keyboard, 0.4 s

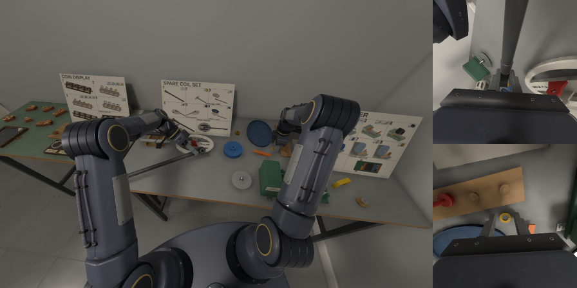R 334 631 516, 1 100 -1, -26 0 -97, 40. L -103 555 427, 66 71 -25, -34 58 75, 17. Base. Camera 649, 0 76 65, 100 0 0

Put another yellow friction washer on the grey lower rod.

R> a3 f4 w1 L> x17
